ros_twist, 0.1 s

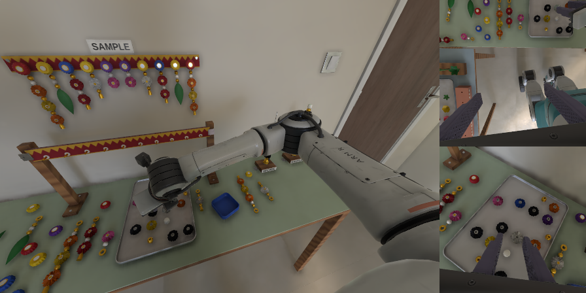R 507 4 90, 50 15 -85, 29 -96 0, 41. L 260 267 378, 0 0 -100, 0 -100 0, 128. Head -26 33. Camera 150 -38 514, 75 -36 -55, -43 -90 0

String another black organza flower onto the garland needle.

right_twist: {linear: {x: 0.002, y: 0.227, z: -0.072}, angular: {x: -0.04, y: 0.07, z: 0.30}}
right_gripper: {position: 0.041}
left_twist: {linear: {x: 0.000, y: 0.000, z: 0.000}, angular: {x: 0.00, y: 0.00, z: 0.00}}
left_gripper: {position: 0.128}
head: {pan: 0.00, tilt: 0.00}
